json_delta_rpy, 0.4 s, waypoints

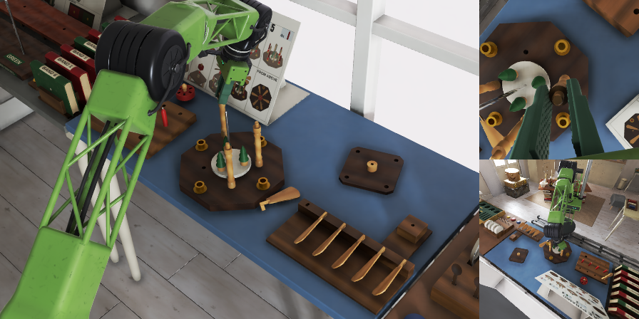R 1011 128 936, -22 27 -94, 75 66 1, 18. Base. Camera -95 -574 1950, 63 37 -68, 46 -89 -6

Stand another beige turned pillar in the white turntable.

{"arm": {"position": {"x": -4.1, "y": -16.2, "z": -17.5}, "rotation": {"roll": -0.4, "pitch": 0.2, "yaw": 2.0}, "grip": 0.00}}
